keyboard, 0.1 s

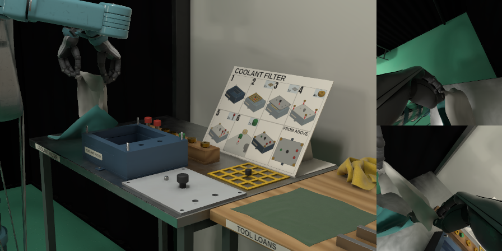R -279 285 1807, -13 98 -12, 72 17 67, 0, tips 14 44 123, 22 55 126, 5 49 123. L -410 282 1949, 40 90 -16, 85 -43 -31, 0, tips 15 -45 122, 21 -57 125, 4 -53 123. Base. Camera 511, 0 24 97, 100 0 0

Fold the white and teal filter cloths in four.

R> a1
